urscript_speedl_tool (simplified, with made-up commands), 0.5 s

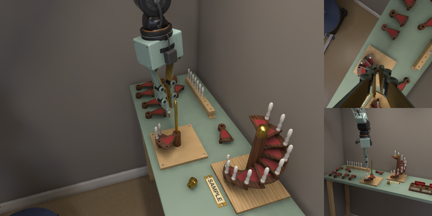R -12 469 607, 7 100 -2, 78 -5 63, 8. Base. Camera 652, -4 63 78, 100 7 0

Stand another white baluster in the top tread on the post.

speedl(in_tool([-0.059, -0.131, 0.055, 0.03, 0.09, -0.20]), a=5)
rq_move(255)
set_base([0.000, 0.000, 0.000])
